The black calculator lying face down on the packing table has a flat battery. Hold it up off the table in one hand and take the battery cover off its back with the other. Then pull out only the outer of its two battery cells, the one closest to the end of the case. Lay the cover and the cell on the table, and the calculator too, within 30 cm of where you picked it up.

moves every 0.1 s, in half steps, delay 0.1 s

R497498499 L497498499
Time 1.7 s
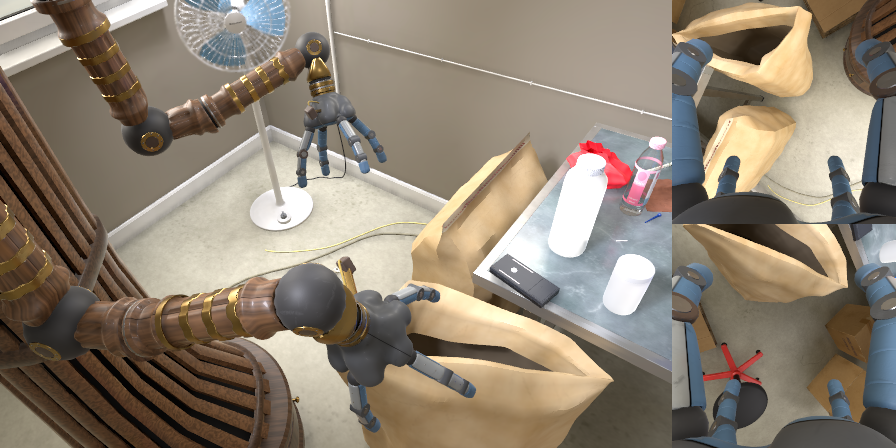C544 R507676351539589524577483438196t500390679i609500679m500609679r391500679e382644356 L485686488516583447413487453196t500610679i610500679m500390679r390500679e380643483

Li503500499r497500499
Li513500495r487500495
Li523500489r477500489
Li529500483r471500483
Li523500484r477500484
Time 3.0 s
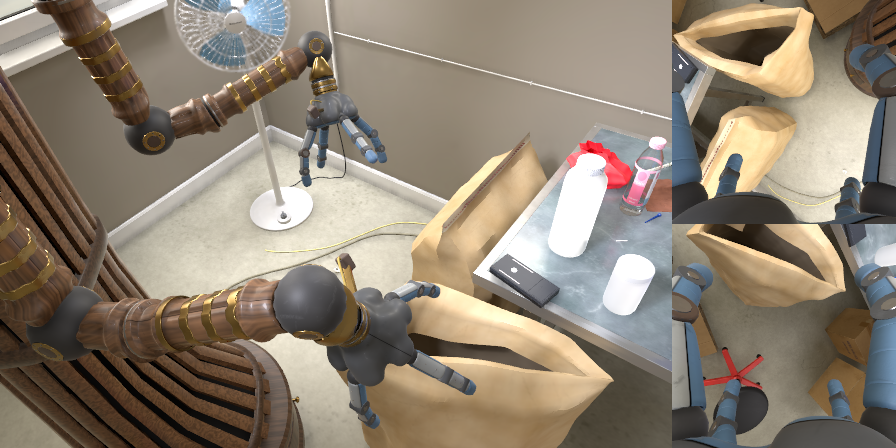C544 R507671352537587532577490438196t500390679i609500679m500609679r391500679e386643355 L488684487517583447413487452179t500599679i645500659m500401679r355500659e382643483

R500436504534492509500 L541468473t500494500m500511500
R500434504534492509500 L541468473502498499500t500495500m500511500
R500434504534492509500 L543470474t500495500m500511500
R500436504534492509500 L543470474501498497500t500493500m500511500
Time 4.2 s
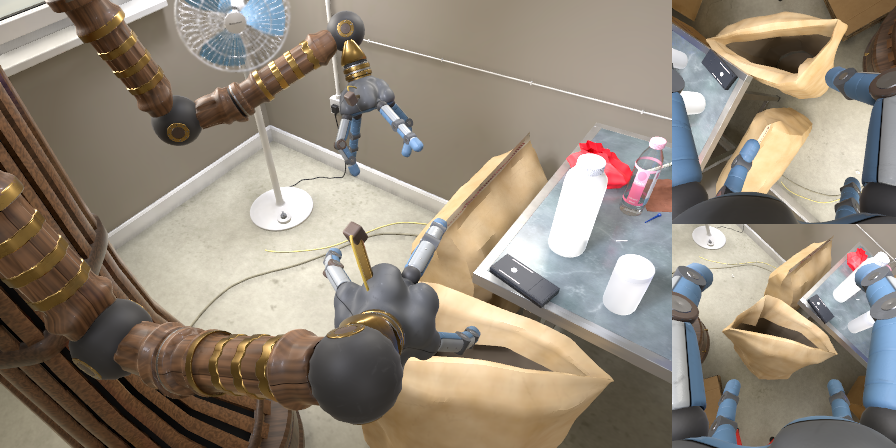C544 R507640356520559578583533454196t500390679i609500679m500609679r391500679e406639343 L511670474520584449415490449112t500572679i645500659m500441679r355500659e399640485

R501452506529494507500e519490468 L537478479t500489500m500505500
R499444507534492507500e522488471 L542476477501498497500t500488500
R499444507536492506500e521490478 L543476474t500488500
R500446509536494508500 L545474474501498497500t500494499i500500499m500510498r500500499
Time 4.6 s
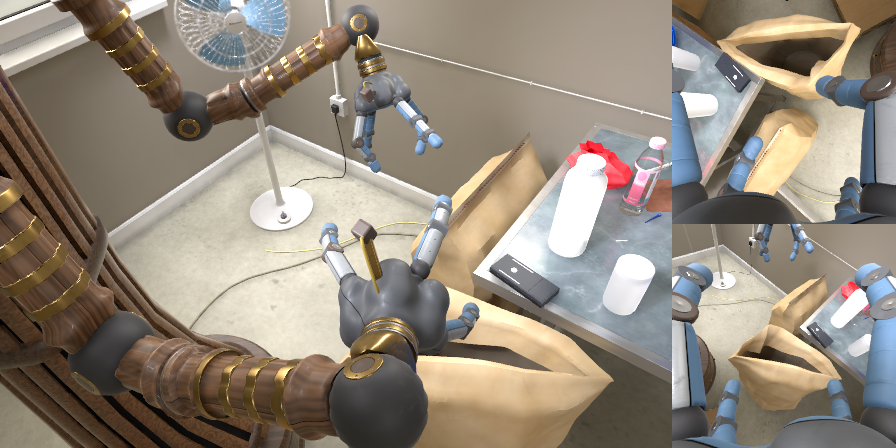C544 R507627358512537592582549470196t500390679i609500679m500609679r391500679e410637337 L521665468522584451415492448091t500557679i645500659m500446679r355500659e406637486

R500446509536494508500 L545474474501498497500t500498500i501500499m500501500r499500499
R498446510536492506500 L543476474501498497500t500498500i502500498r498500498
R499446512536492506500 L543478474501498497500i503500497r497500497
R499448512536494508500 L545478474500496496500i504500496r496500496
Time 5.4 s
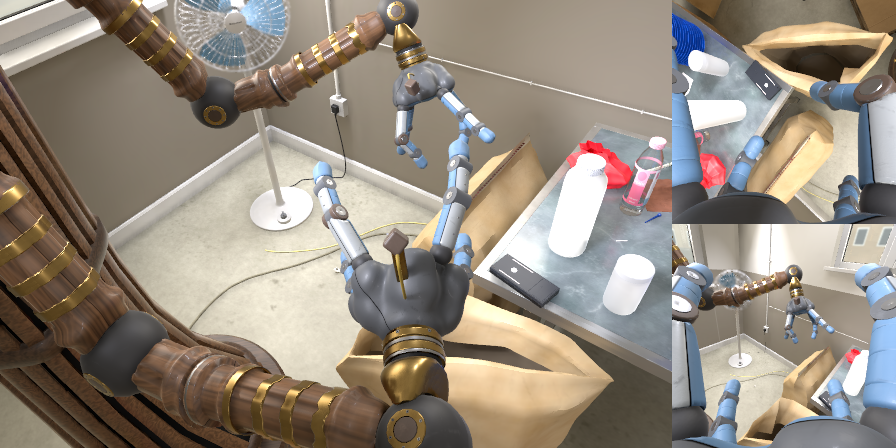C544 R507604362501490599577564506196t500390679i609500679m500609679r391500679e415635337 L541656457526584453417495445087t500554679i642500661m500447679r358500661e424630484

R499454512536492508500 L545480474r497500497
R499454512536494508500 L547482473500498496500
R497454514536494506500 L548482475500498496500r497500497
R497454514536494506500 L545482474501498497500r497500497
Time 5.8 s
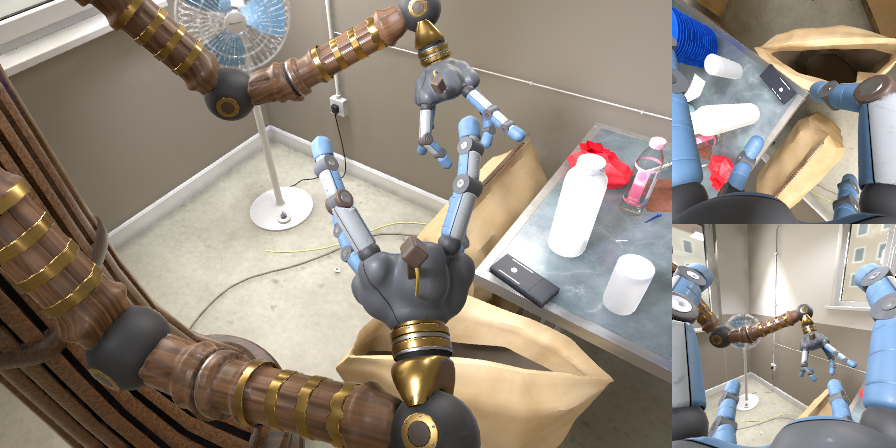C544 R508593364497464593572564527196t500390679i609500679m500609679r391500679e415636339 L552653450528584453418496444087t500554679i642500661m500447679r360500663e432625483

R497456514534494509500 L545484474501496497500r497500497
R497458514534494509500 L548486475r497500497
R497456514536494508500 L547486473503498497500r497500497
R497458514536494508500 L547484473502498495500
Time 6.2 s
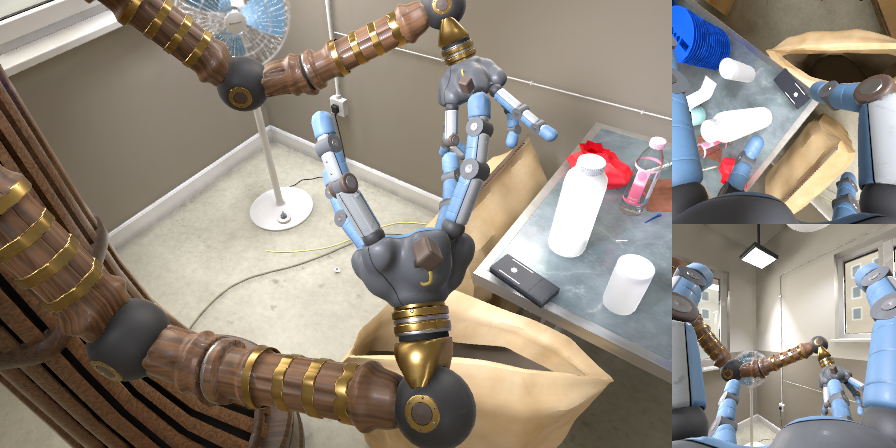C544 R508583365496441581566559546196t500390679i609500679m500609679r391500679e413637344 L563650444530584455419498442087t500554679i642500661m500447679r362500665e441618480

R496460515536494506500 L545486474500496496500r495500496
R496462515534494507500 L543488474
R497468512527494506500 L535490480501498497500
R498478510519496505500 L523492488r495500496
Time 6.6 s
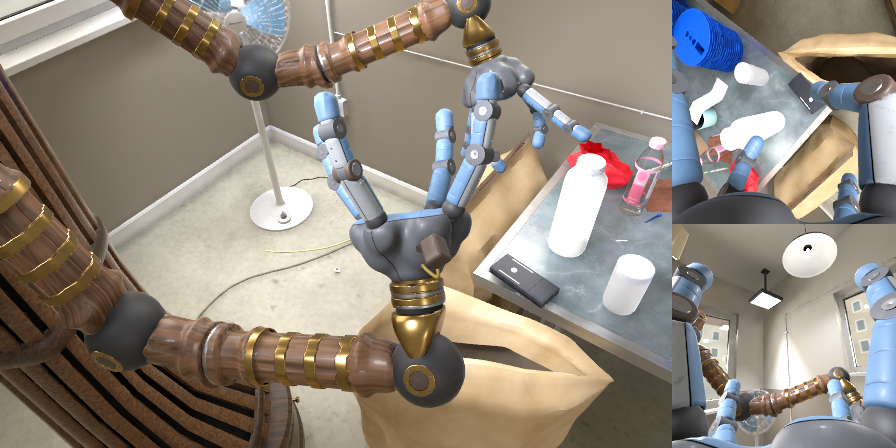C544 R508574367496424565561549562196t500390679i609500679m500609679r391500679e410639348 L573648439532584456419499441087t500554679i642500661m500447679r359500662e449612478

R496488506 Lr495500496
hold
L496498502
Lr498500498
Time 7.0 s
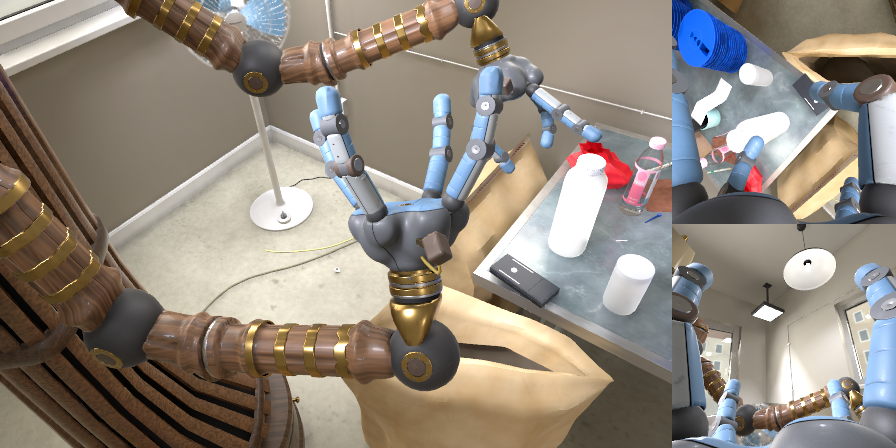C544 R508573367496421561560547565196t500390679i609500679m500609679r391500679e409639349 L575647438532584456420500440087t500554679i642500661m500447679r356500659e450611477

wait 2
R497498503 L495498502
R495496504
L495496502
hold
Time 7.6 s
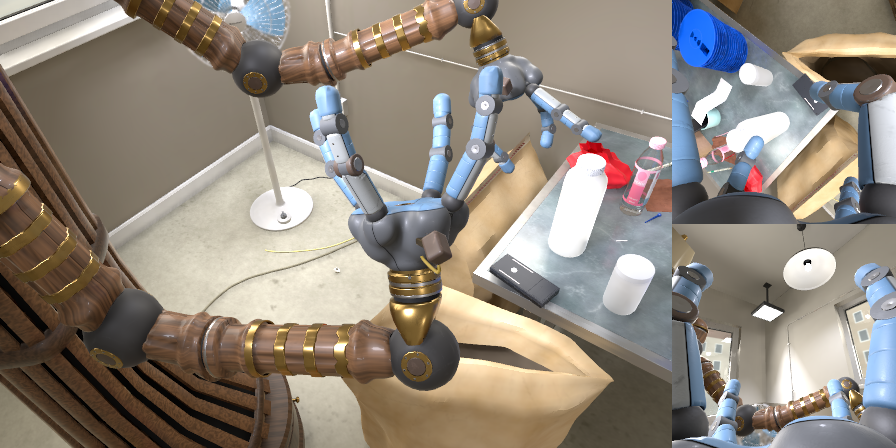C544 R508573368496421561560547565196t500390679i609500679m500609679r391500679e409639349 L574647438532584456420500440087t500554679i642500661m500447679r356500659e449611477

hold
hold
R496502502 L498502501
R496510502e505510496 L498510501e506504504
R496520502e505522496 L496520502e506516504
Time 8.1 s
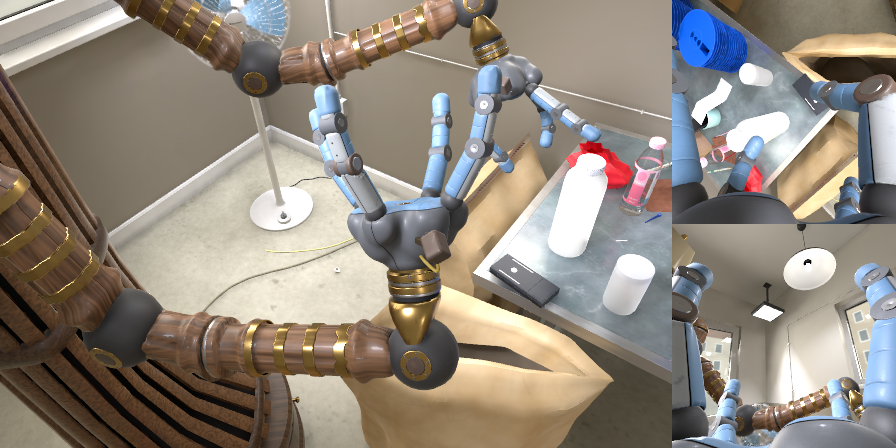C544 R507573368496421561560547565196t500390679i609500679m500609679r391500679e409640349 L574648438532584456420500440087t500554679i642500661m500447679r356500659e449612478

R498528501e507532497 L497528503e506528499
R498536501e508538499 L499536503e506534499
R496546502e506542499 L498546501e504538500
R497554503e504540498 L496554502e502540499
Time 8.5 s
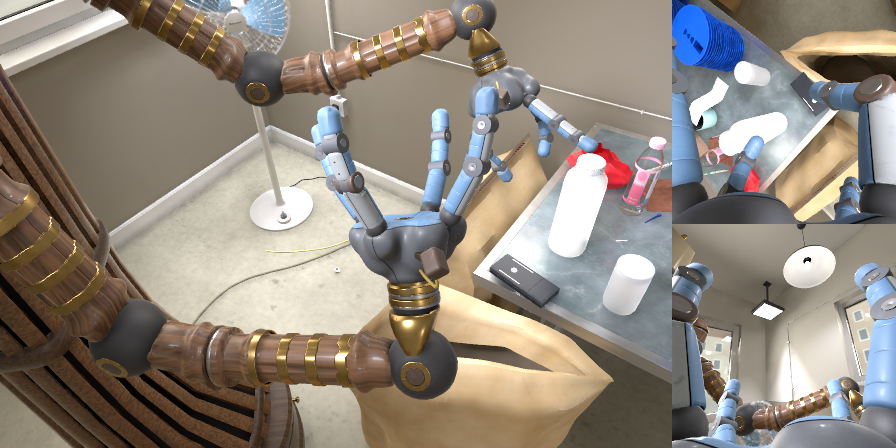C544 R508581368496421561560547565196t500390679i609500679m500609679r391500679e409648349 L574655438532584456420500440087t500554679i642500661m500447679r356500659e449620478

R496548502e505538498 L496546502e504538498
R496540502e506538499 L498538501e506536499
R496538502e506540499 L498536501e506534499
R498540501e506540499 L496540502e504536500
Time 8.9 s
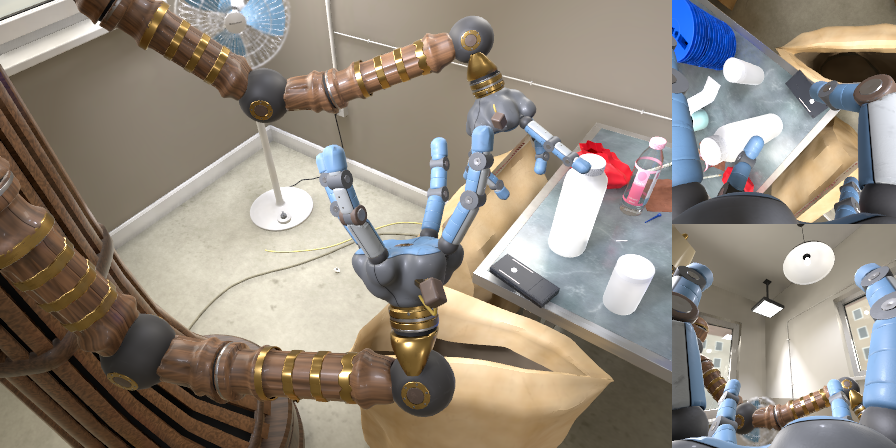C544 R507592368496421561560547565196t500390679i609500679m500609679r391500679e408657349 L574666438532584456420500440087t500554679i642500661m500447679r356500659e449629478

R498538501e507540497 L496538502e504536500
R497538503e505540498 L498538501e506536499
R496540502e506540499 L498540501e506536499
R498538501e506540499 L498538501e506536499
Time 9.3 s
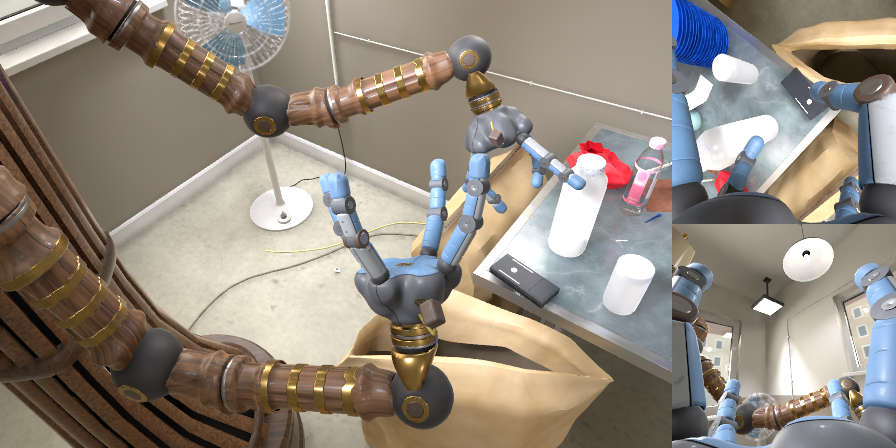C544 R507601368496421561560547565196t500390679i609500679m500609679r391500679e408666349 L574675438532584456420500440087t500554679i642500661m500447679r356500659e449639478

R498538501e505540498 L498538501e504536500
R496540502e505540498 L498540501e504536500
R496542502e506540499 L496542502e504536500
R497540503e506540499 L496540502e504536500
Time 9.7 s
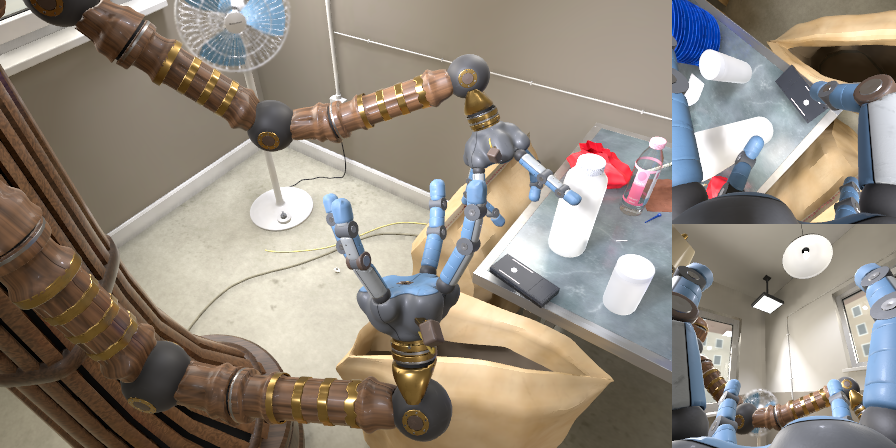C544 R507610368496421561560547565196t500390679i609500679m500609679r391500679e408675349 L574684438532584456420500440087t500554679i642500661m500447679r356500659e449648478

R499538503e506540499 L496538502e504536500
R498538501e505540498 L498538501e506536499
R496538502e505540498 L498538501e506536499
R496540502e505540498 L498538501e506536499
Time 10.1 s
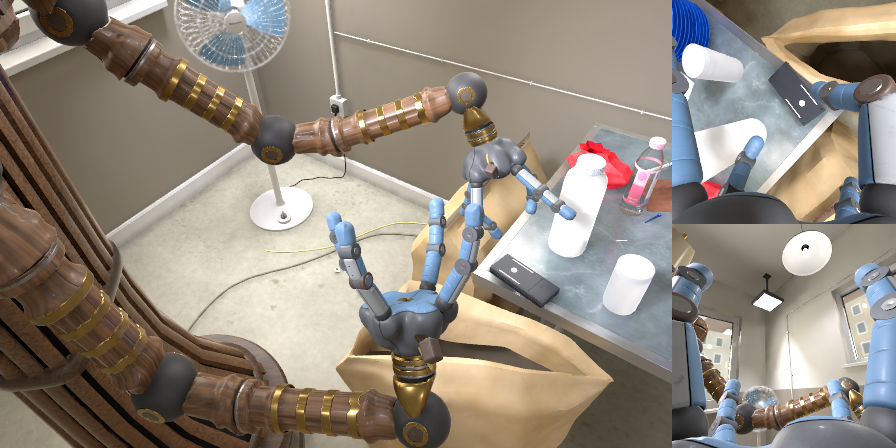C544 R507619368496421561560547565196t500390679i609500679m500609679r391500679e409684348 L574693438532584456420500440087t500554679i642500661m500447679r356500659e449657478

R498540501e506540499 L498538501e504536500
R498538501e506540499 L498538501e504536500
R496530502e506540499 L496532502e506536499
R496522502e505534498 L497522503e506530499
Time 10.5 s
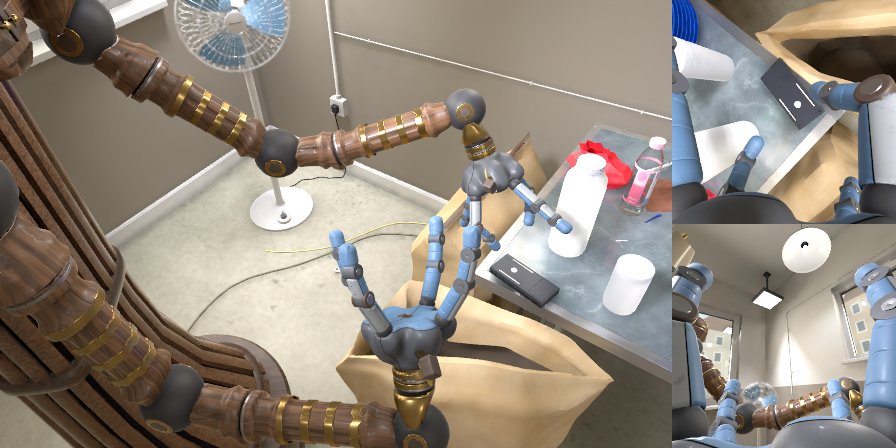C544 R508628368496421561560547565196t500390679i609500679m500609679r391500679e409694349 L574702438532584456420500440087t500554679i642500661m500447679r356500659e449666478

R496512502e505520498 L498512501e506516499
L498502501
hold
hold
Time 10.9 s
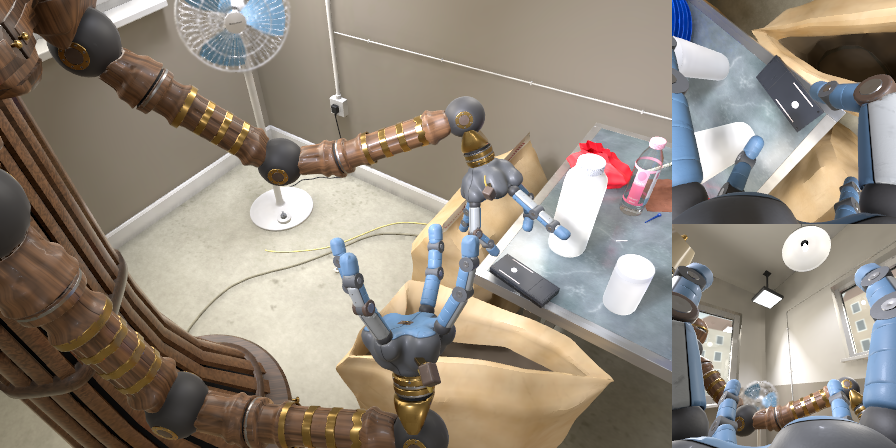C544 R507630368496421561560547565196t500390679i609500679m500609679r391500679e409696348 L574704438533584456420500440087t500554679i642500661m500447679r356500659e450668478

hold
hold
L501512497
L507528490
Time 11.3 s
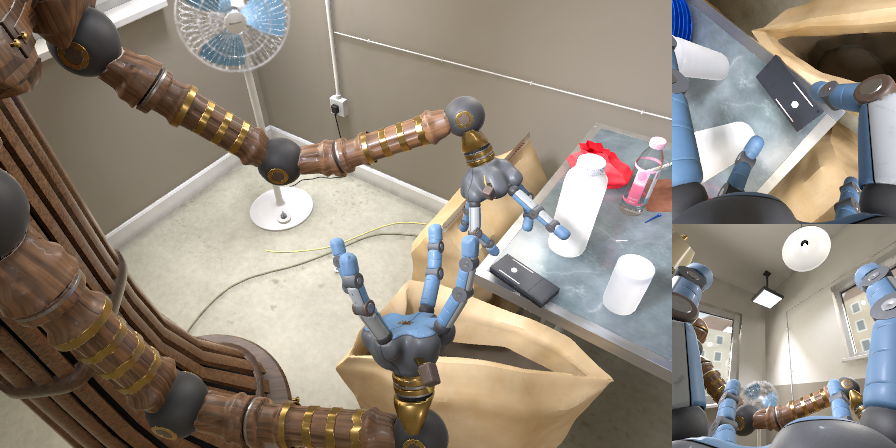C544 R507630368496421561560547565196t500390679i609500679m500609679r391500679e409696348 L575705438532584456420500440087t500554679i642500661m500447679r356500659e450668478

L513544485
L516554482
L516556482
L515552485
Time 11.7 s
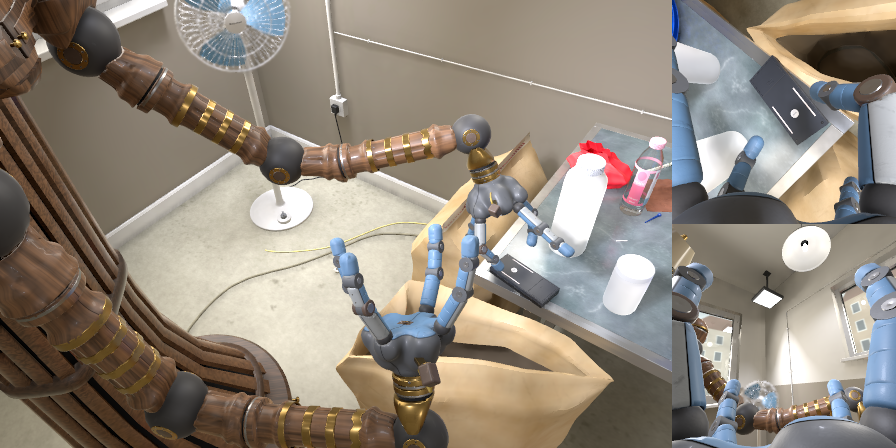C544 R507630368496421561560547565196t500390679i609500679m500609679r391500679e409696348 L578717434532584456419499441087t500554679i642500661m500447679r356500659e452666476

L512544488
L507536490
L504526494
L500520496
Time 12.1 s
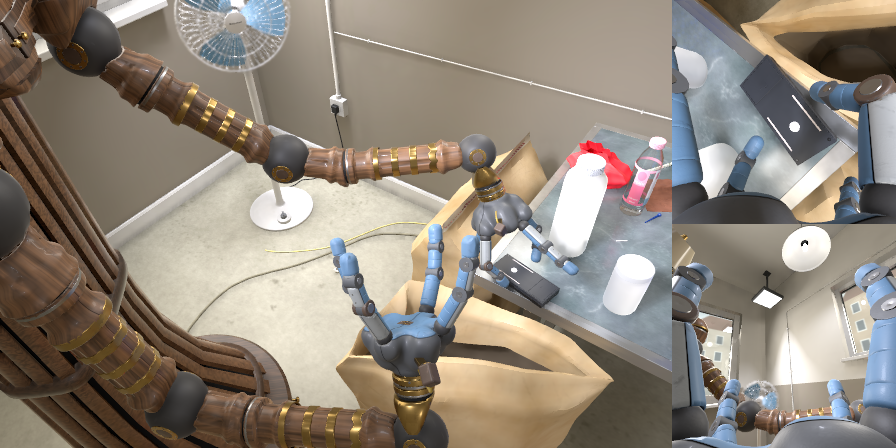C544 R507630368496421561560547565196t500390679i609500679m500609679r391500679e409696348 L581726432532584456420500441087t500554679i642500661m500447679r356500659e454664474

L501518497
L499520498
L499514498
L497512499
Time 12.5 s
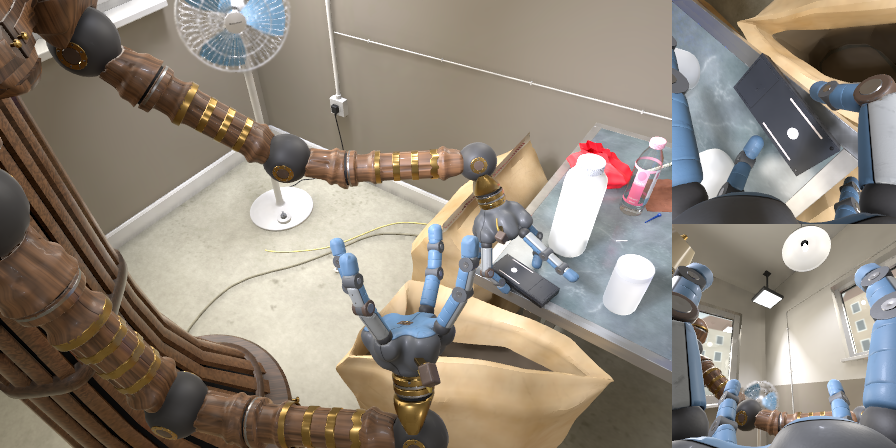C544 R507630368496421561560547565196t500390679i609500679m500609679r391500679e409696348 L581729431533584456420500440087t500554679i642500661m501448678r356500659e454663473

hold
Lm497498501
Lm496497501
hold
Lt500497500i503500497m496501501r498500498
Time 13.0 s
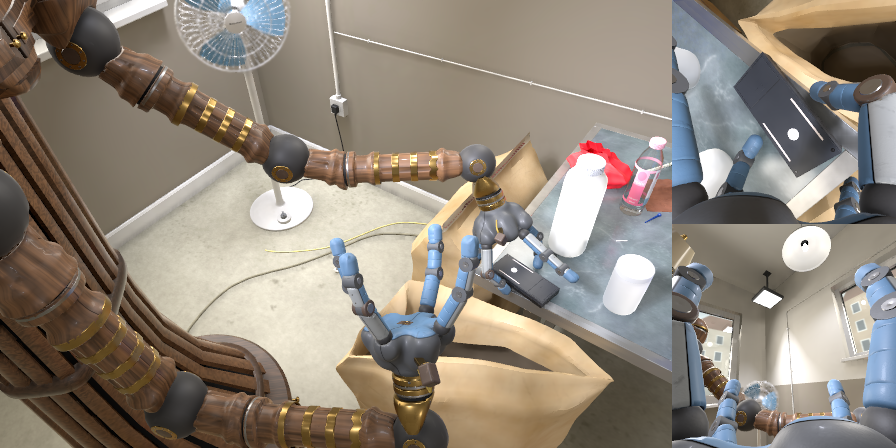C544 R507630368496421561560547565196t500390679i609500679m500609679r391500679e409696348 L582729431534584457420501440087t500554679i642500661m503447678r356500659e454664473

L496500500t500491500m497507501
L496492500t500487500m497511501
Lt500487500i504500496m497512500
Lt500487500m499513500
L496496502t500500499m499513500
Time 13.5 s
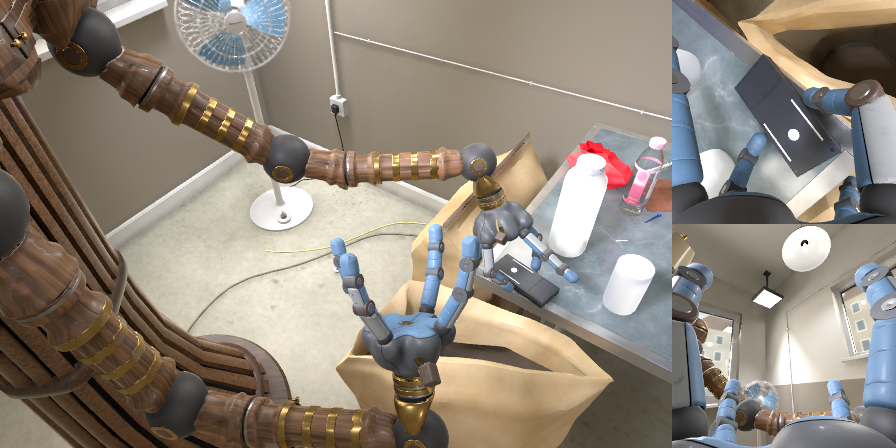C544 R507630368496421561560547565196t500390679i609500679m500609679r391500679e409696348 L581729430533584456420500440065t500541680i641500662m501457679r357500660e454663473

Lt500501499m499512500
Lt500490496i504500496m499509496r498500498
Lt500475490i501500499m499523487r501500501
Lt500464483i497500502m499536477r505500504
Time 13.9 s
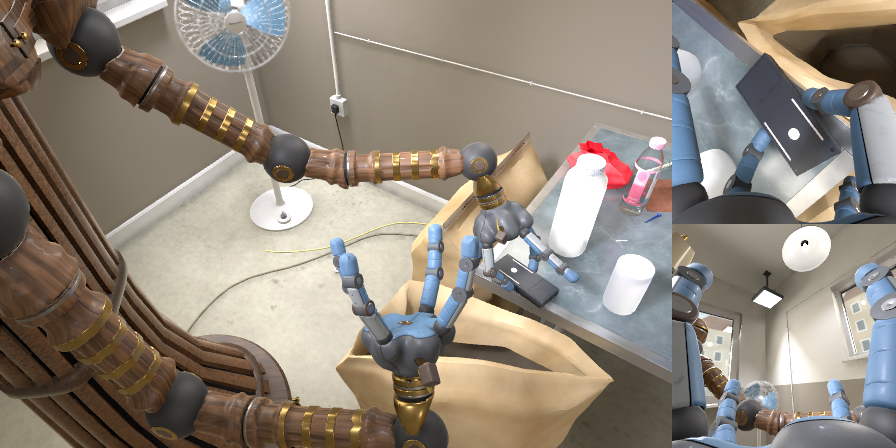C544 R507630368496421561560547565196t500390679i609500679m500609679r391500679e409696348 L581728431532584456420500440057t500540679i641500662m500464680r357500660e454663473

Lt500465482i494500504m500543473r508500506
Lt500468483i494500505m500544473r509500507
Li497500502r508500506
Li499500501m500544472r508500505
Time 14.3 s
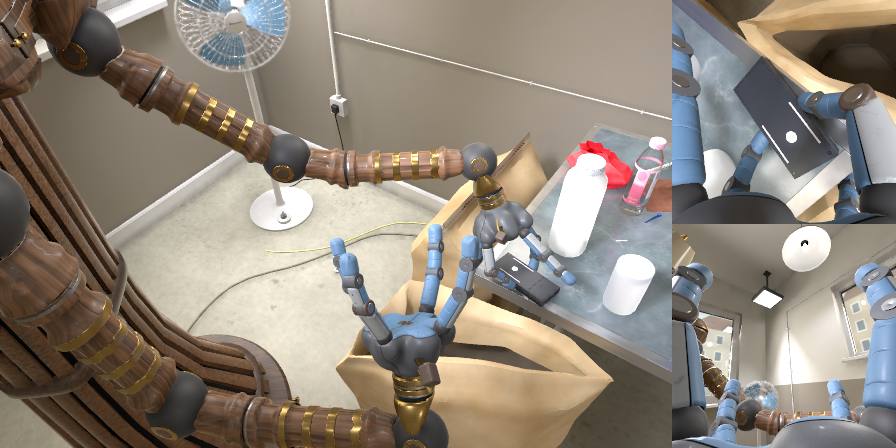C544 R507630368496421561560547565196t500390679i609500679m500609679r391500679e409696348 L581729431532584456420500440055t500536678i631500670m500462679r365500667e454663473

hold
Li497500502r504500503
Li498500501m500544473r507500504
L498496501
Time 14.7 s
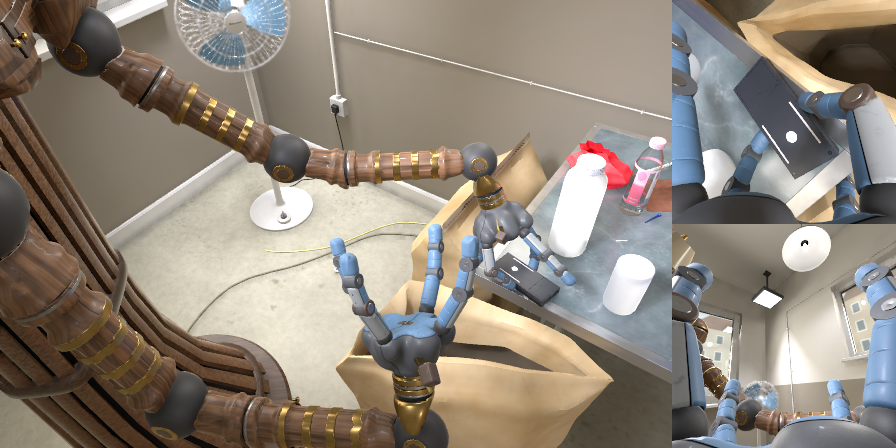C544 R507630368496421561560547565196t500390679i609500679m500609679r391500679e409696348 L581729431532584456420500440055t500536679i629500671m500462679r371500671e454663473

Li498500501r499500499
Li496500502
R498498501
L499496498i496500502
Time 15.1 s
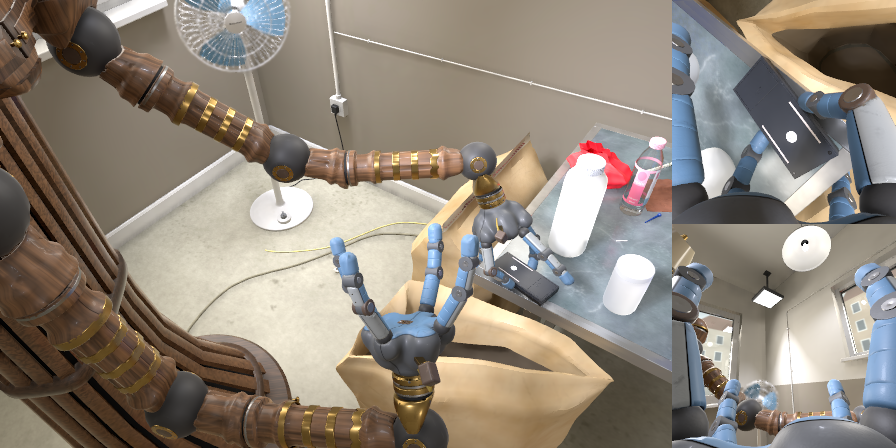C544 R507630368496421561560547565196t500390679i609500679m500609679r391500679e409696348 L581729431532584456420500440055t500536679i626500673m500462679r374500673e454663473

L498492501i496500502
L495486502i496500502
L493478505i496500502
L492470508
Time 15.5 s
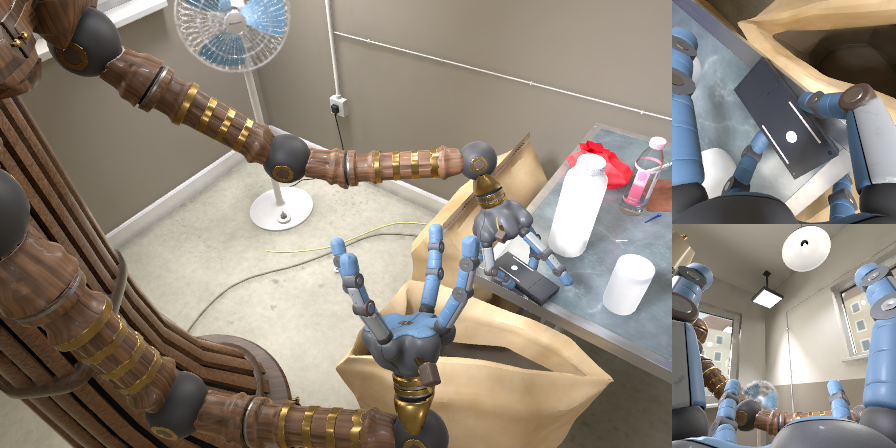C544 R507630368496421561560547565196t500390679i609500679m500609679r391500679e409696348 L581727431532584456420500440055t500536679i621500675m500462679r374500673e454664474

L490460511i497500501m501544473
R498498501 L486448513498500501500
L483432512496498500500i497500501
L481416511492498501500
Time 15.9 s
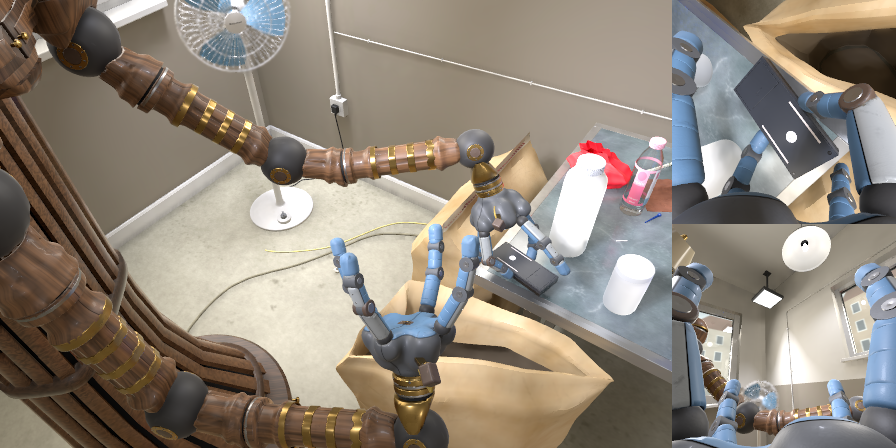C544 R508630368496421561560547565196t500390679i609500679m500609679r391500679e409696348 L579718433533583456420499440055t500536679i618500676m501462679r375500674e451667475

R496498502 L476406510490496502500
L476398510490496502500
L473398508490496502500
L468398507489496500500
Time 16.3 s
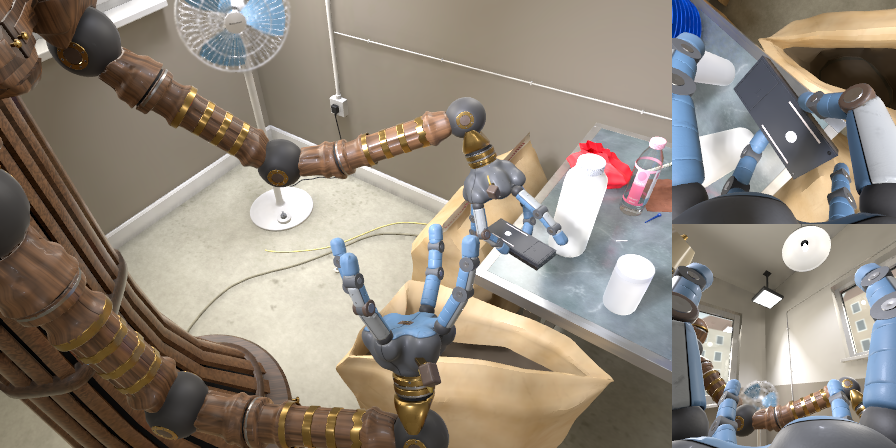C544 R507630368496421561560547565196t500390679i609500679m500609679r391500679e409696348 L574697435534581452422495438055t500536679i617500677m501462679r375500674e450668476

L462402508489496500500
L458402508488498503500
L456402504488498503500e504496509
L454404505487496501500
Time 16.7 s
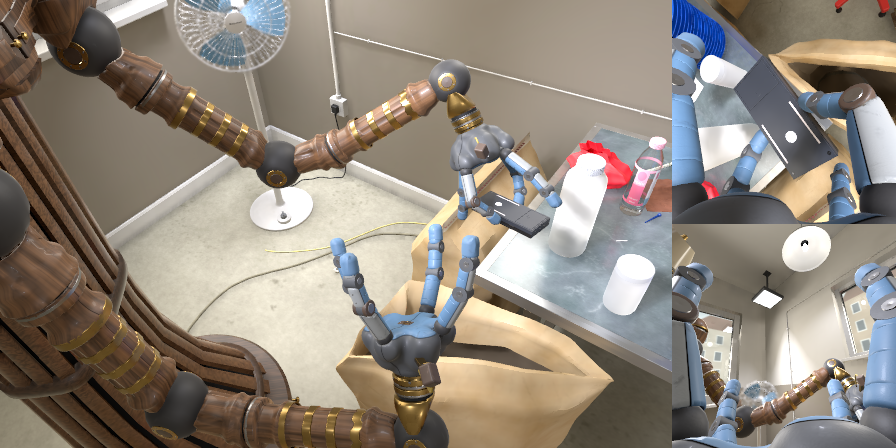C544 R507630368496421561560547565196t500390679i609500679m500609679r391500679e409696348 L566676436535577447424490436055t500536678i617500677m501462679r375500674e448670477

L450406505487496501500
L447406504488496503500
L444408501490496502500
L441410500487498501500
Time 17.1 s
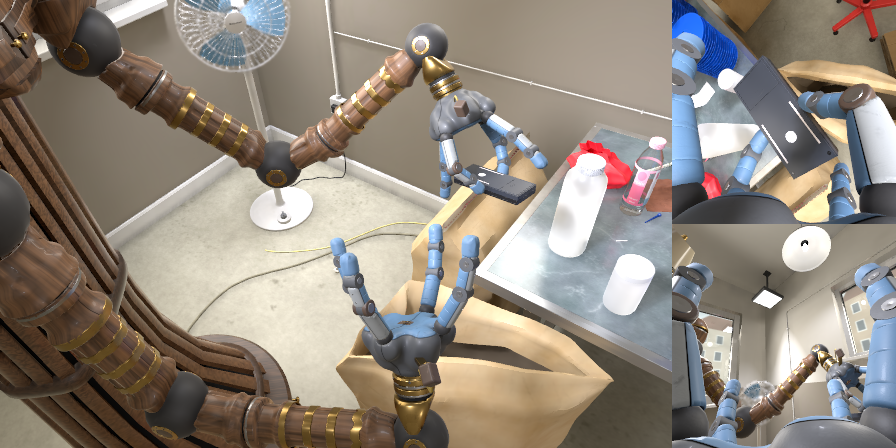C544 R507630368496421561560547565196t500390679i609500679m500609679r391500679e409696348 L555656437537573442427484434055t500536678i617500677m501462679r375500674e448670477

L436414499487496501500t500469484i499500501m499544472
L436416498488496503500e504494509
R499496513 L433416497488496503500e506492534
R501494532 L431418497486496502500e505492552
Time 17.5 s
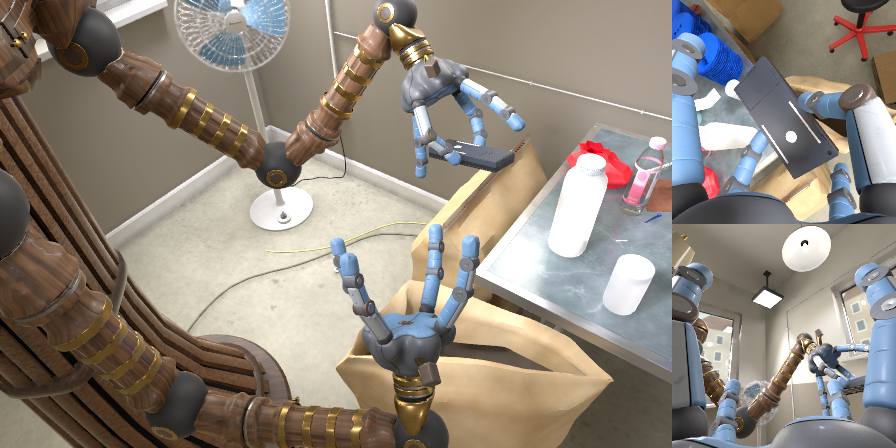C544 R508630368496421561560547565196t500390679i609500679m500609679r391500679e409696349 L542637436539568438430478432055t500536679i616500677m500462679r375500674e448669480

R504492559 L429420496484496503500e504494559
R508488582 L425422494484496503500e503490562
R509486596 L422426491483496501500e499490564
R508486599 L420430487481496502500e495492563
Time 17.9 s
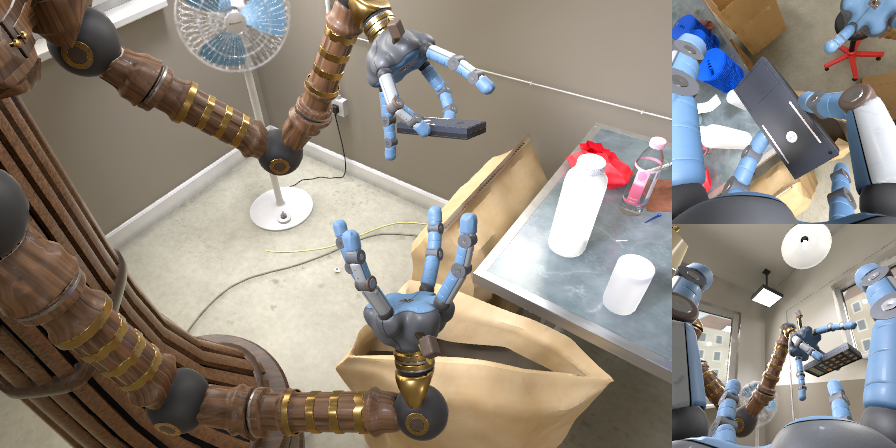C544 R509628382496421561560547565196t500390679i609500679m500609679r391500679e409696352 L527621435541562433433470432055t500537679i616500677m500462678r375500674e448668493

R508486599 L420440483477494503500e488500558
R509484596 L424456476475492502500e477512538
R509486586498502501500 L436472473475492502500e469526509
R507490565 L454486474477494503500e469530489
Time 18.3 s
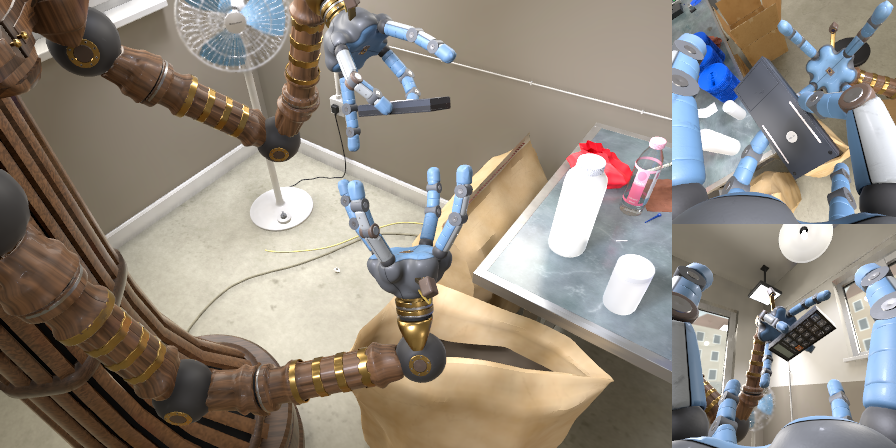C544 R512625403496421561560547565196t500390679i609500679m500609679r391500679e412696355 L511609431545551427438459433055t500537679i616500677m500462678r375500674e444670500

R502496539 L472496482486496502500
R500498515 L487500490
L497498497497502499500
hold
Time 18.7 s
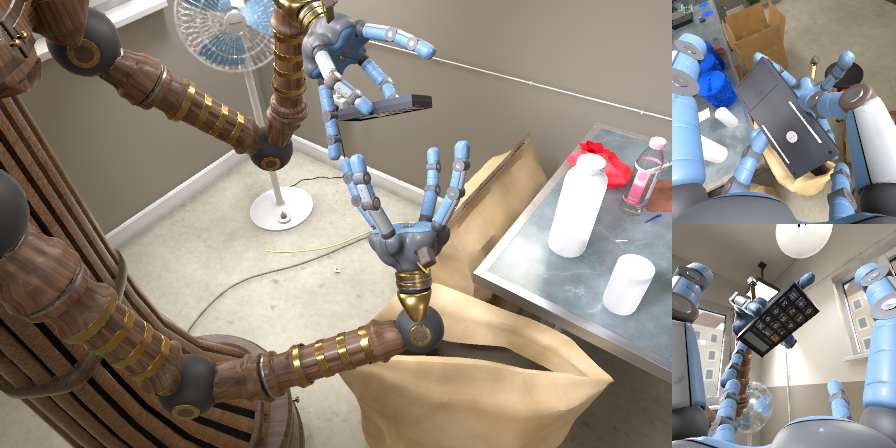C544 R513624411496421562560547564196t500390679i609500679m500609679r391500679e413696356 L506608427547545424441453435055t500536679i616500677m500462678r375500674e441674499

hold
hold
hold
R497498497 L497500499m502544472
hold
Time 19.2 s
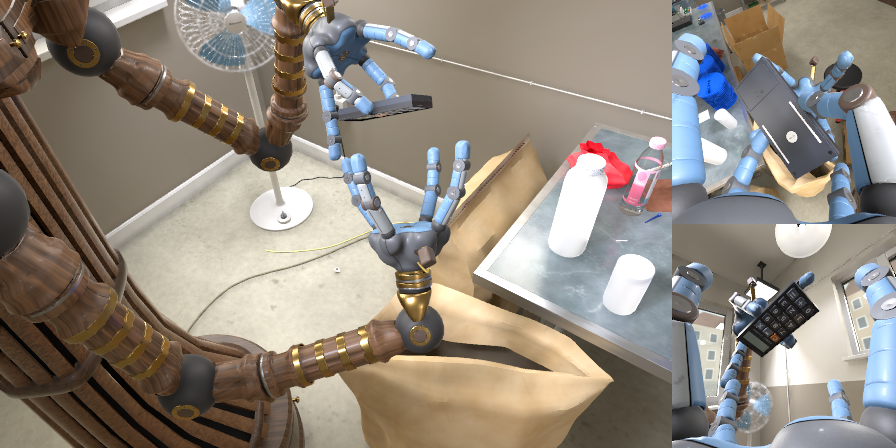C544 R513624411497421562560548564196t500390679i609500679m500609679r391500679e412696356 L506608427547545424440452436055t500536679i616500677m500462678r375500674e441674499

R497498497
hold
hold
R497490508 Lm498544472
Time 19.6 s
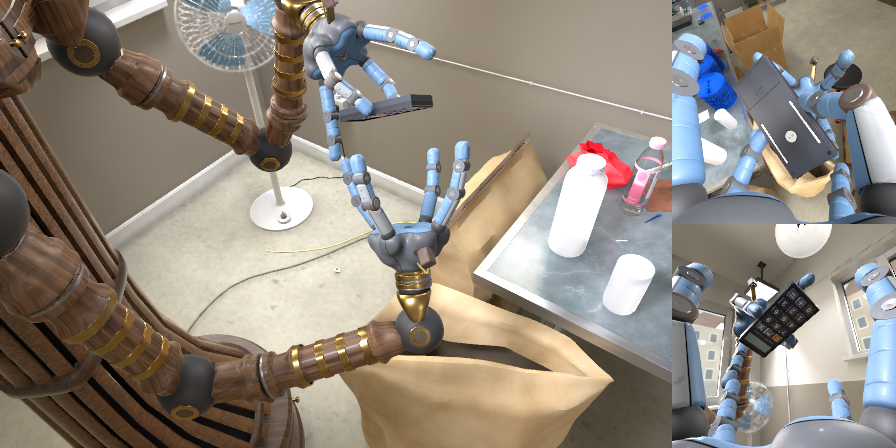C544 R513624410497421562560548564196t500390679i609500679m500609679r391500679e412696356 L506609427546545424440452436055t500537679i616500677m502462678r375500674e441674499

R496478517503502501500 L497498499
R496466526
R495460533502504504500
R495458533502504504500
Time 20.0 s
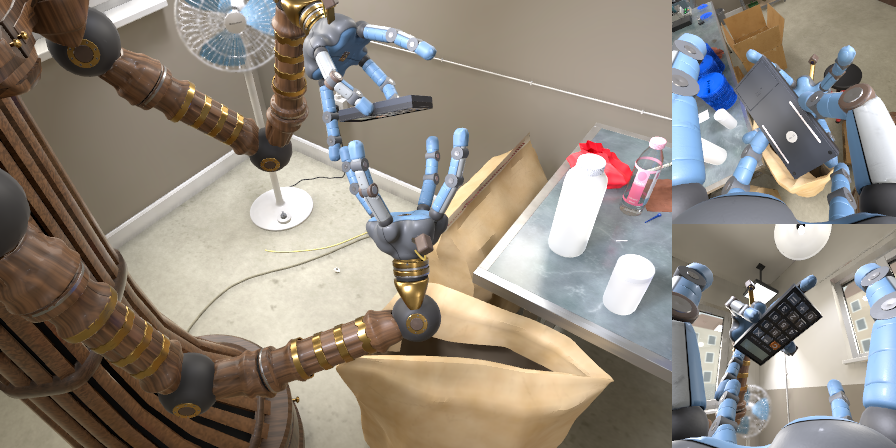C544 R512618415499421561561548564196t500390679i609500679m500609679r391500679e412696357 L506609427546545424440452436055t500537679i616500677m500462678r375500674e441674498

R496462530503504503500
R496466526
R496470521
R497478514
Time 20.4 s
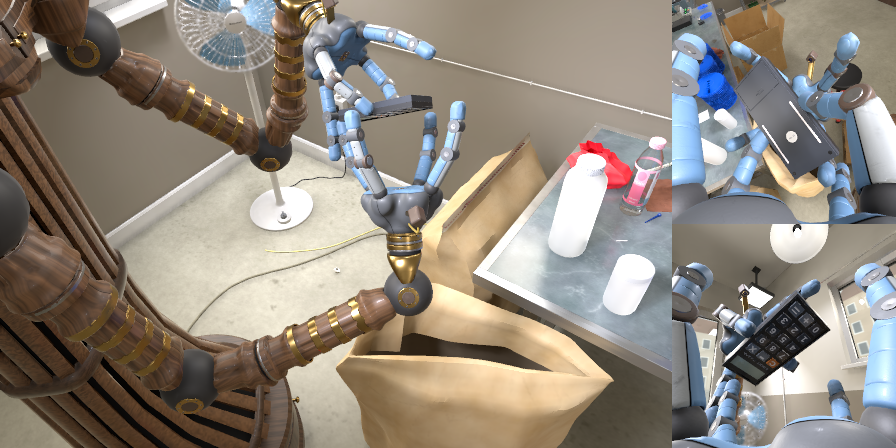C544 R512611421501420560561547563196t500390679i609500679m500609679r391500679e413695359 L506609427546545424440452436055t500537679i616500677m500462678r375500674e441674498

R497486508
R497492503
hold
hold
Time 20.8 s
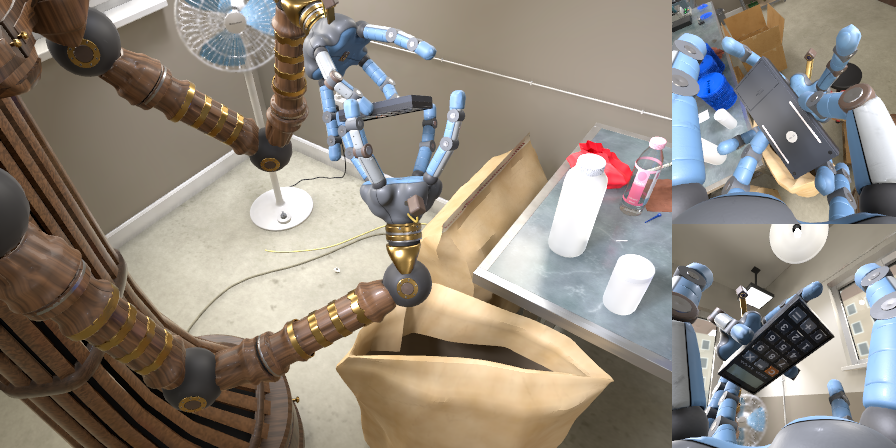C544 R512609423501420560561548563194t500393679i607500679m500607679r393500679e414695359 L506609427546545424440452436055t500537679i616500677m500462678r375500674e441674498

hold
Rt500505500i495500500m500495500r505500500
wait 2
Rt500503500i496500500m500496500r504500500
Rt500503500i496500500m500496500r504500500
Rt500503500i496500500m500496500r504500500
Rt500503500i496500500m500496500r504500500
Rt500503500i496500500m500496500r504500500
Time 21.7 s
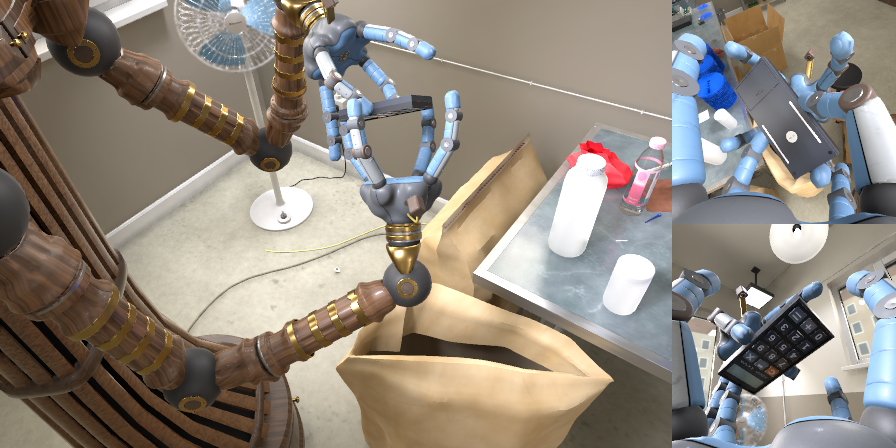C544 R512609422501420560561548563181t500399679i599500679m500600679r401500679e414695359 L506609427546545424440452436055t500537679i616500677m500462678r375500674e441674498

Rt500503500i496500500m500496500r504500500
Rt500503500i496500500m500496500r499500500
Rt500503500i496500500m500496500
Rt500503500i496500500m500496500
Rt500503500i496500500m500496500 Lm501544472
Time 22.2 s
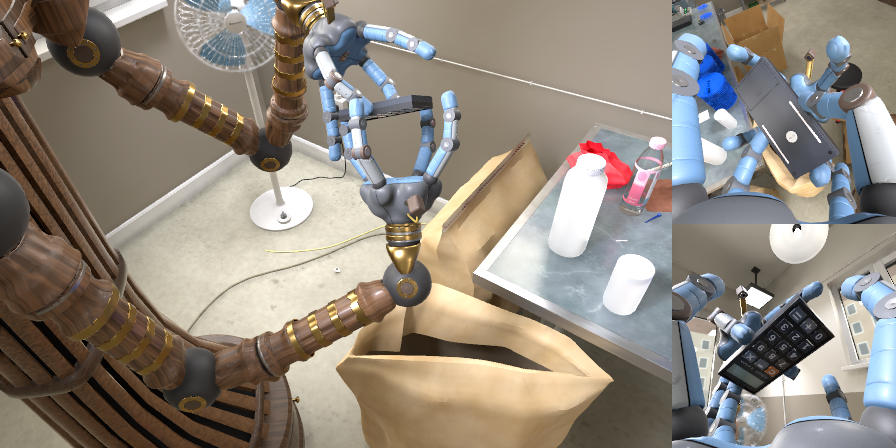C544 R512609422501420560561548563170t500404679i593500679m500593679r400500679e414695359 L506609427546545424440452436055t500537679i616500677m500462678r375500674e441674498

Rt500503500i496500500m500496500
Rt500503500i496500500m500496500
Rt500503500i496500500m500496500
Ri496500500m500496500
Rt500503500i496500500m500496500
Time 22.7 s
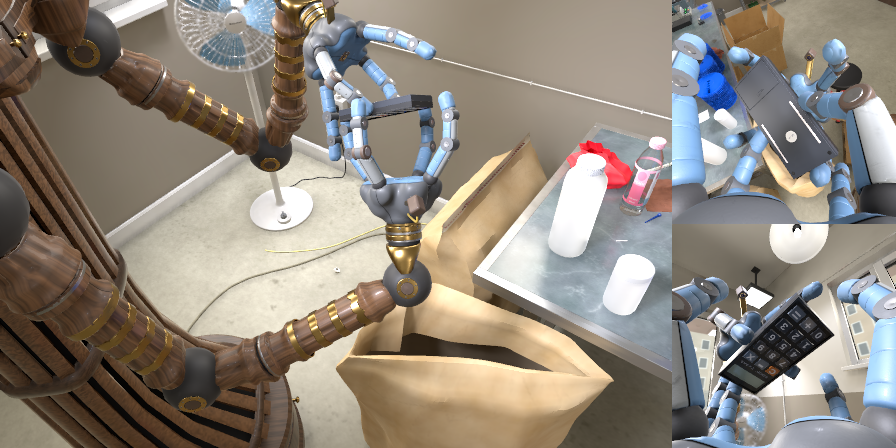C544 R512609422501420560561548563159t500409679i587500679m500587679r400500679e414695359 L506609427546545424440452436055t500537679i616500677m502462678r375500674e441674498

Ri496500500m500496500
Rt500503500i496500500m500496500
Ri496500500m500496500
Rt500503500i496500500m500496500
Ri496500500m500496500 Lt500469484m499545471
Rt500503500i496500500m500496500
Ri495500500m500495500
Rt500503500i495500500m500495500
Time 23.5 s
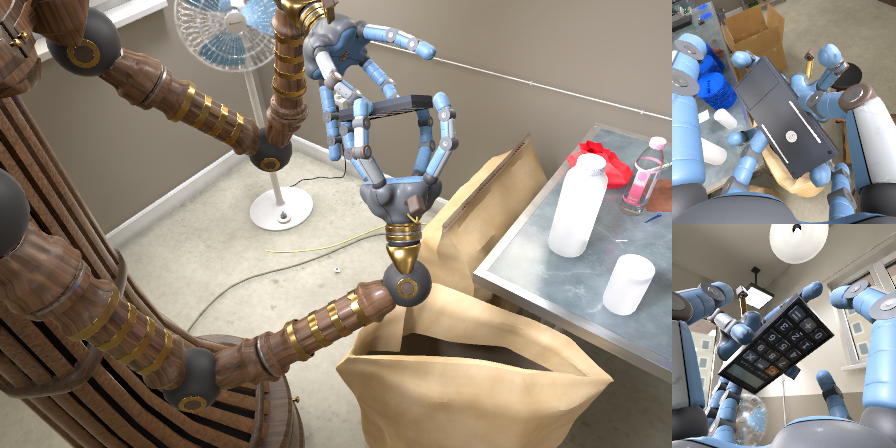C544 R512609422501420560561548563146t500414679i580500679m500580679r400500679e414695359 L506609427546545424440452436055t500537679i616500677m501462678r375500674e441674498

Ri495500500m500495500
Rt500503500i495500500m500495500
Ri495500500m500495500
Rt500503500i495500500m500495500
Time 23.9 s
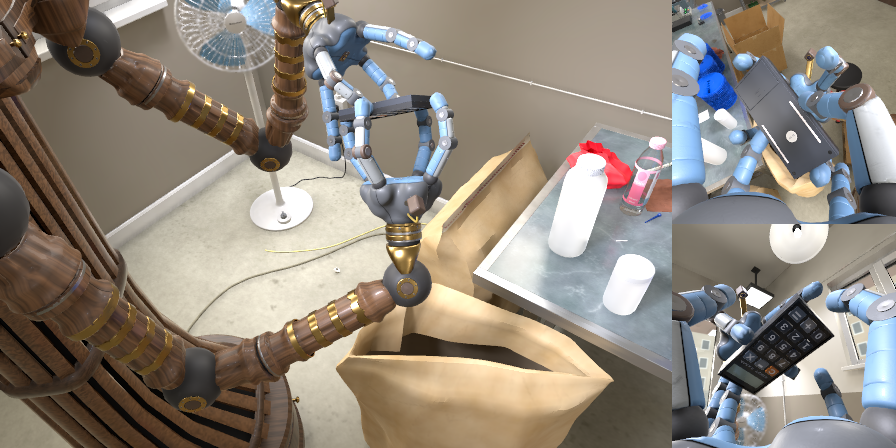C544 R512609423501420560561548563137t500417679i574500679m500574679r400500679e414695359 L506609427546545424440452436055t500537679i616500677m501463678r375500674e441674498

Rt500503500i495500500m500495500
Rt500503500i495500500m500495500
Rt500503500i495500500m500495500
Rt500503500i495500500m500495500
